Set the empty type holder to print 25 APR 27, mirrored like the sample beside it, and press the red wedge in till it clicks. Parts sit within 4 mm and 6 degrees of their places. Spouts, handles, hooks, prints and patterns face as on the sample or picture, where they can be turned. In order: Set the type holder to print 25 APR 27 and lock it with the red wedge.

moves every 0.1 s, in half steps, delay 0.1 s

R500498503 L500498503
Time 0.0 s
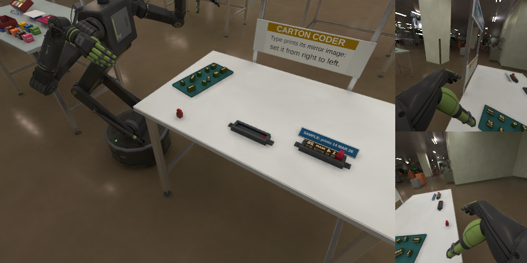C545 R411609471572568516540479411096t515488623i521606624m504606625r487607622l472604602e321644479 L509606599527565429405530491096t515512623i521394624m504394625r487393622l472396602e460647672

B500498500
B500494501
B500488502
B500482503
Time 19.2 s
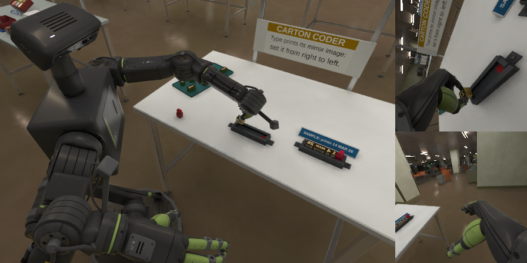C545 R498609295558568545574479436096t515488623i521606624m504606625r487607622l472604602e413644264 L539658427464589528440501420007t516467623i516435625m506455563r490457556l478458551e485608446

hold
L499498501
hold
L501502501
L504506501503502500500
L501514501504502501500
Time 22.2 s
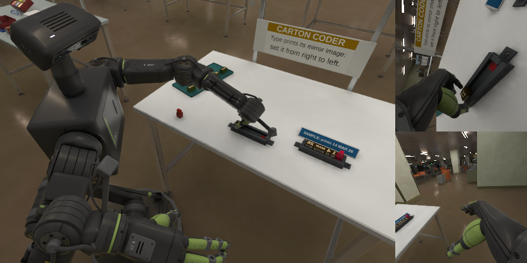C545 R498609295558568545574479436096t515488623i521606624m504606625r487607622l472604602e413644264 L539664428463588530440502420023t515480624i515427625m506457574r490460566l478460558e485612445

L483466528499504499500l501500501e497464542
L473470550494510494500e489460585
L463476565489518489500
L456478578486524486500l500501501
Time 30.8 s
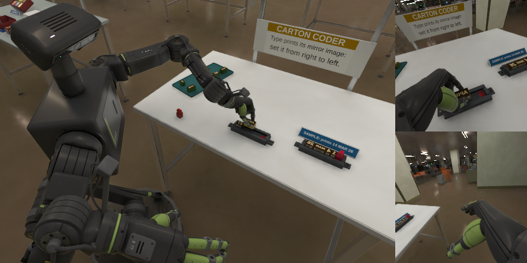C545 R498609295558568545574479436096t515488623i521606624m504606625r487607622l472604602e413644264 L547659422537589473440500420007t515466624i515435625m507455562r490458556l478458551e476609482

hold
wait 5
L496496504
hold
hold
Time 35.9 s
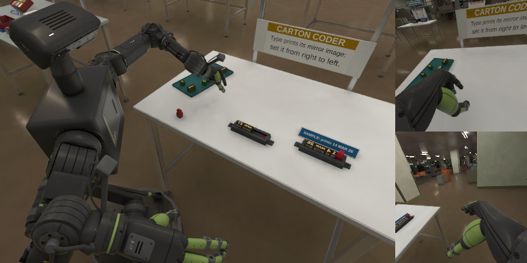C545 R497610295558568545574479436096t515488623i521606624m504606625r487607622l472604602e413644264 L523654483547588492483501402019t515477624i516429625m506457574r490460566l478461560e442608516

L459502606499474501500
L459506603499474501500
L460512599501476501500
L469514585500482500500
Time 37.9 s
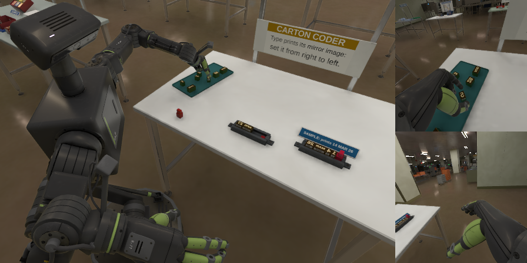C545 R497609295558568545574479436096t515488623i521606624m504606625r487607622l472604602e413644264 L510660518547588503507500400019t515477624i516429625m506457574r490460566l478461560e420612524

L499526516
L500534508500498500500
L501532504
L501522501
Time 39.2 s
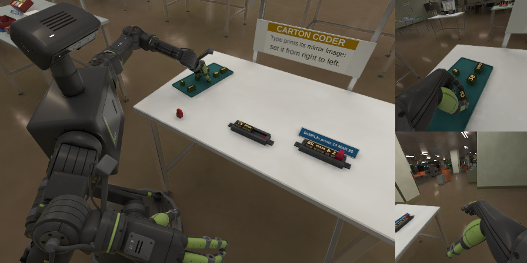C545 R497609295558568545574479436096t515488623i521606624m504606625r487607622l472604602e413644264 L509668520546588505509500400010t515471625i516435626m506457574r490460566l478461560e421614524

Lt500493498i500508498
Lt502477492i503523491m500500498r500500497l501500498
Lt504463483i506535482m501500497l501500497
Lt505460479i508538478r500500497
Lt505459479i508539478m500500497r500500497l501500497
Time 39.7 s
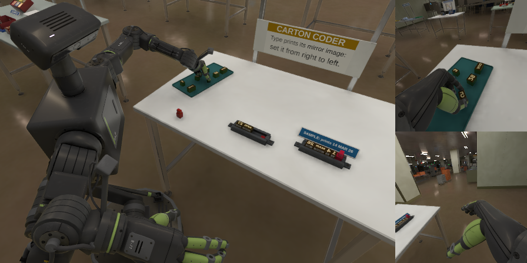C545 R497609295558568545574479436096t515488623i521606624m504606625r487607622l472604602e413644264 L509668521546588505509500400007t515469624i516437625m507457572r490460563l479461557e421614524

Lm500500497r500500497
Lm500500497r500500497l501500498
Lt506461480m500500497r500500497l500500498
hold
L500492500m500500497r500499497l500500498
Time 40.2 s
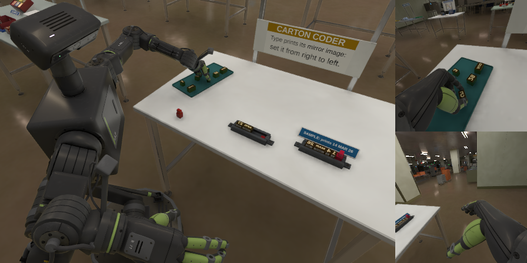C545 R497609295558568545574479436096t515488623i521606624m504606625r487607622l472604602e413644264 L509668520546588505509500400007t515469624i516437625m507457568r490460560l479461554e421614524

L500478500
L501468496m500500497l500499498
L506464489
L514466469500504500500m500499498r499499499
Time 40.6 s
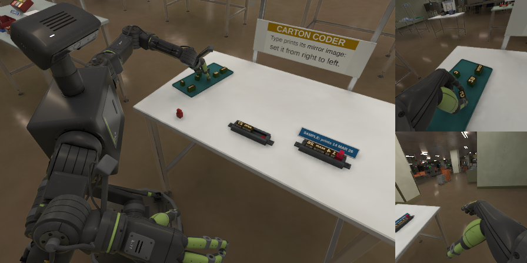C545 R497609295558568545574479436096t515488623i521606624m504606625r487607622l472604602e413644264 L510663520547588505509500400007t515469624i516437625m507457564r490459557l479460552e421613524

L525470443500508500500
L537474418500514500500m500498499r500499499l500499499e554486486
L542480404500520500500e562482480
L547484397500524500500r500498499e568484475
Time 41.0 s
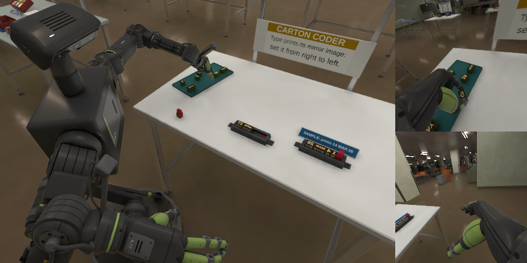C545 R497609295558568545574479436096t515488623i521606624m504606625r487607622l472604602e413644264 L516657506547588501501500400008t515469624i516437625m507455563r490458556l478459551e432610521

L547488394500524500500e568486472
L547488394500526500500
L545490395500526500500
L545492395497526500500
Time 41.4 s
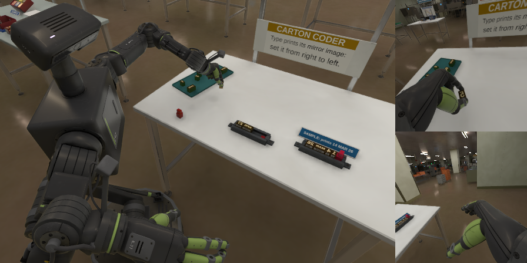C545 R497609295558568545574479436096t515488623i521606624m504606625r487607622l472604602e413644264 L527655479546589491480501402008t515469624i516437625m507455563r490457556l478459551e447608513

L545494395497526500500e565490452
L545494395500526500500e565486446
L545496395500526500500
L545498395499526499500
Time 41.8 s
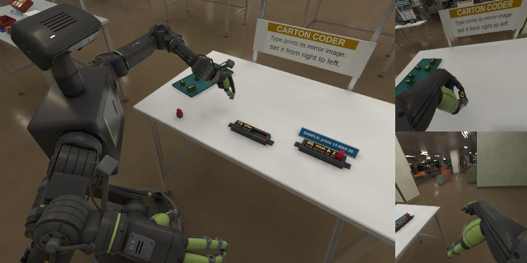C545 R497609295558568545574479436096t515488623i521606624m504606625r487607622l472604602e413644264 L536654458543589483463500407008t515469624i516437625m507455563r490457556l478459551e462606501

L545500395499526499500e555502436
L544502400499524499500e549498436
L542504404499522499500e545502435
L537506415500518500500e538506439
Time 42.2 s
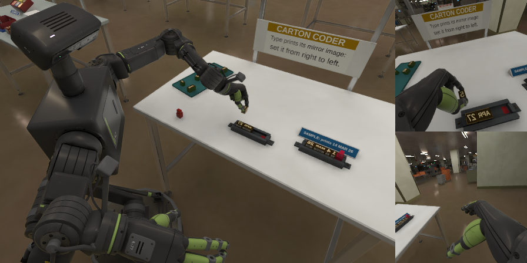C545 R498609295558568545574479436096t515488623i521606624m504606625r487607622l472604602e413644264 L546655434539589475446500416008t515469624i516437625m507455563r490457556l478459551e473607487

L530508431500512500500e532508442
L518510450e521510459
L511510469e516508467
L506506486
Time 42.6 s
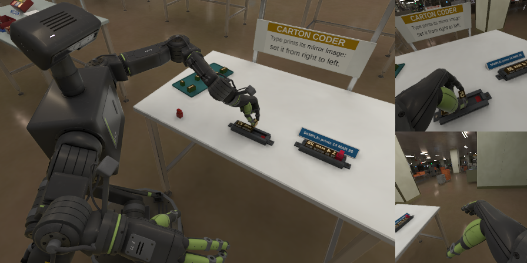C545 R498609295558568545574479436096t515488623i521606624m504606625r487607622l472604602e413644264 L552657419537589472440500420008t515469624i516437625m507455563r490457556l478459551e478609477

hold
hold
hold
Lt507461480l500499500
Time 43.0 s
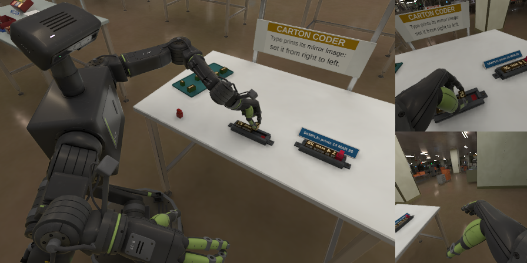C545 R498609295558568545574479436096t515488623i521606624m504606625r487607622l472604602e413644264 L553658418537589472440500420008t515469624i516437625m507455563r490457556l478459551e479609476

hold
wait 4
L497496503
hold
L497496503
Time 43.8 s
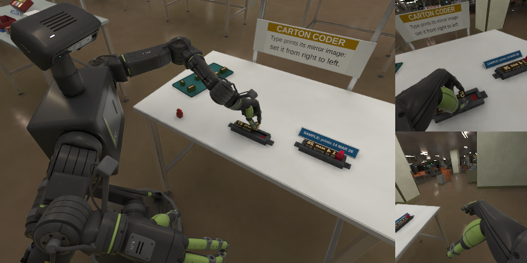C545 R498609295558568545574479436096t515488623i521606624m504606625r487607622l472604602e413644264 L552658418537589472441500420008t516469624i516437625m507455563r490457556l478458551e479609477

hold
hold
L497502503499498499500
L497510503499496499500
L497518503
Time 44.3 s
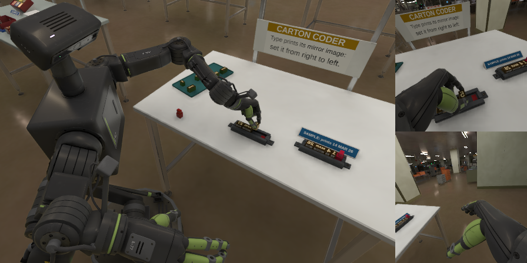C545 R498609295558568545574479436096t515488623i521606624m504606625r487607622l472604602e413644264 L552659419538588472442500419008t516469624i516437625m507455563r490457556l478458551e479610477

L497522500
L496524501
L494520503
L496514504
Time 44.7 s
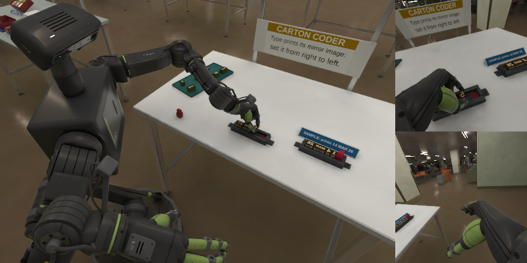C545 R498609295558568545574479436096t515488623i521606624m504606625r487607622l472604602e413644264 L552664419538588473442500419008t516469624i516437625m507455563r490457556l478458551e479613477

L496510504
hold
hold
hold
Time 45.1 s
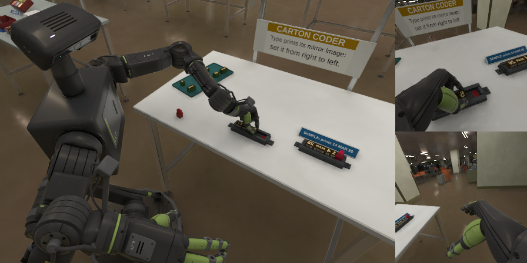C545 R498609295558568545574479436096t515488623i521606624m504606625r487607622l472604602e413644264 L552666419538588473442500419008t516469624i516437625m507455563r490457556l478458551e479614477

L499498501t504469487i505532485
Lt501489497i501512497
Lt500501500i500499500
Lt500503500i499497500
Lt500504500i500495500
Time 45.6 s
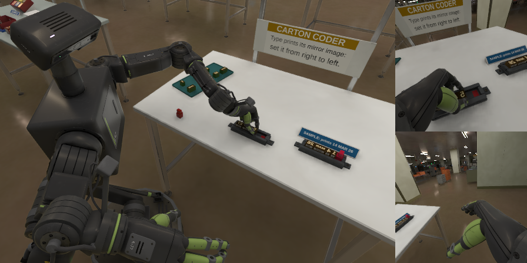C545 R498609295558568545574479436096t515488623i521606624m504606625r487607622l472604602e413644264 L552666419538588473442500419011t515471624i516435626m507455563r490457556l478458551e479614477

Lt500510500i500491500m500501505r500502504l501502503
Lm500502507l500501503
Lt500505500i500496499m500502507r500502507l501502506
Li500500499m500500506r500500504l500501503
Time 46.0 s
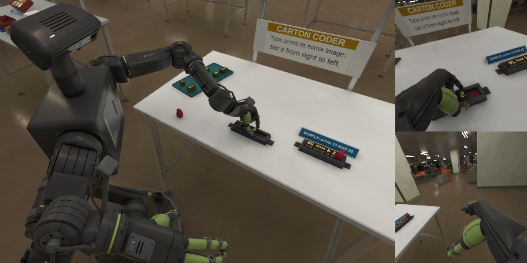C545 R498609295558568545574479436096t515488623i521606624m504606625r487607622l472604602e413644264 L552666419538588472442500419023t515479624i516426626m507456568r490459559l478459553e479614477

Lm500500505r500500502l500500502
Lr500500502l500500502
hold
Lr500500502
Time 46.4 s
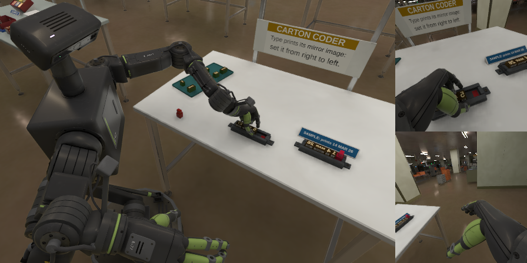C545 R498609295558568545574479436096t515488623i521606624m504606625r487607622l472604602e413644264 L552666419538588472442500419022t515479624i516427625m507457574r490459564l478460558e479614477

Lr500500502l501500501
L497496503l501500501
L499484501
L496472504r500501501l500501501
L489466520499502499500e489476523
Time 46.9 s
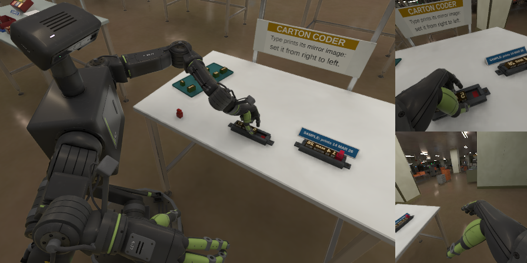C545 R498609295558568545574479436096t515488623i521606624m504606625r487607622l472604602e413644264 L552663419538588473442500419022t515479624i516427625m507457574r490459566l479461559e478612477

L480466540499508499500
L466470568500524500500
L453476592501540501500
L448480606500552500500e394492626
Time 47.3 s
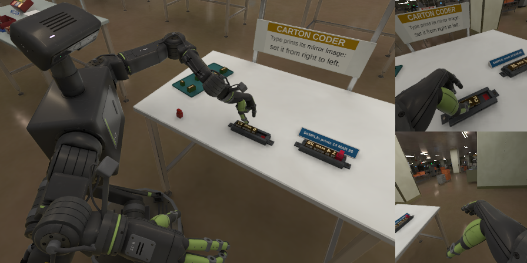C545 R498610295558568545574479436096t515488623i521606624m504606625r487607622l472604602e413644264 L545657433533588467429500430022t515479624i516427625m507457574r490460566l479461559e468609495

L446484610500558500500e378498616
L448488606500558500500e378504593
L448492603501558501500e384496571
L453496595501552501500e404496548
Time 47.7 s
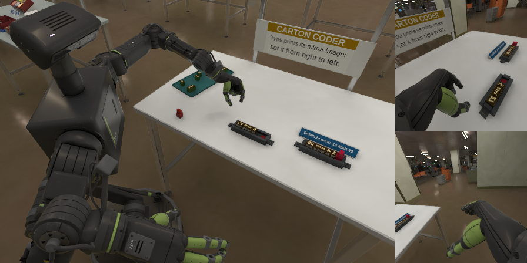C545 R497609295558568545574479436096t515488623i521606624m504606625r487607622l472604602e413644264 L532655456515589456406500466022t515479624i516427625m507457574r490460566l479461559e441608516

L462496586500548500500
L463498582500546500500
L462500581500546500500
L459500581500546500500e467530513
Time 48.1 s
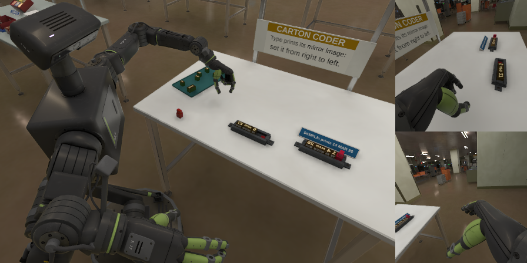C545 R497609295558568545574479436096t515488623i521606624m504606625r487607622l472604602e413644264 L524654474500589454400500500022t515479624i516427625m507457574r490460566l479461559e427611522

L455502588501550501500
L451504598500558500500
L452506599500560500500
L453510595501556499500
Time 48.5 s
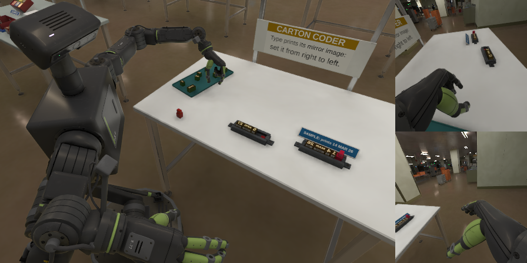C545 R497609295558568545574479436096t515488623i521606624m504606625r487607622l472604602e413644264 L513655496482589457408500539022t515479624i516427625m507457574r490460566l479461559e425615523

L458512582501544499500
L463514568500528500500
L472516548501514501500
L483516528
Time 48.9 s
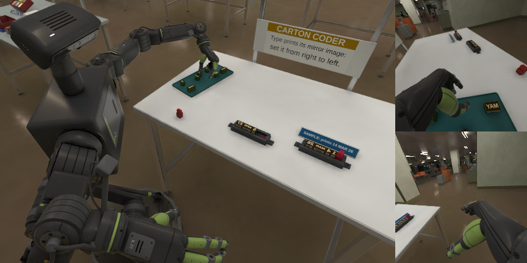C545 R497609295558568545574479436096t515488623i521606624m504606625r487607622l472604602e413644264 L504658511474589462419501559022t515479624i516427625m507457574r490460566l479461559e429617522

L492510514
hold
hold
hold
hold
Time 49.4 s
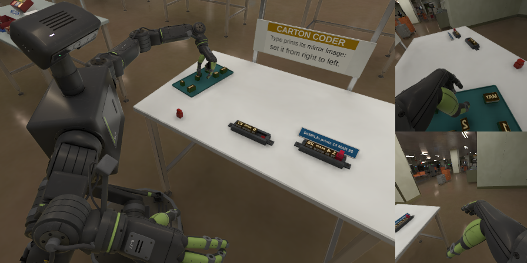C545 R497609295558568545574479436096t515488623i521606624m504606625r487607622l472604602e413644264 L503660513473589463419500559022t515479624i516427625m507457574r490460566l479461559e429618522

hold
hold
L501500499
L503500497
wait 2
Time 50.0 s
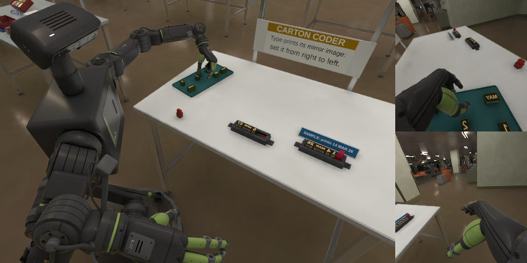C545 R497609295558568545574479436096t515488623i521606624m504606625r487607622l472604602e413644264 L504660513473589463419500559022t515479624i516427625m507457574r490460566l479461559e429618522

L499498501
L493498507
L486498517
L476498533500502500500
L469496545
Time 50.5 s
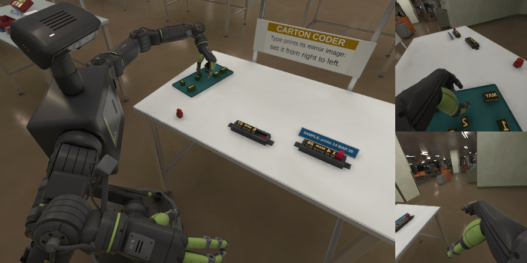C545 R497609295558568545574479436096t515488623i521606624m504606625r487607622l472604602e413644264 L501660516473589463420500560022t515479624i516427625m507457574r490460566l479461559e428618522

L469496545500502500500
L470498538
L479500527
L489502517
